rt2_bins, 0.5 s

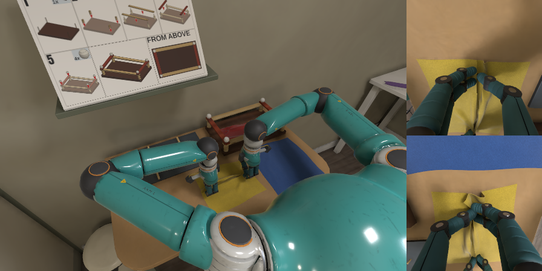R 374 -2 31, 0 0 -100, -100 -3 0, 0, tips 0 -4 142, 12 2 144, -12 4 145. L 367 166 18, -2 -1 -100, 100 3 -2, 0, tips 0 14 146, 12 -4 147, -12 -3 147. Base. Camera -29 322 719, 68 -24 -69, -36 -93 -3

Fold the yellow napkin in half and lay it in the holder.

0 128 128 128 128 128 128 255 128 128 128 128 128 128 128 128 128 128 128 128 128 128 128 255 128 117 123 128 136 124 128 136 124 128 128 128
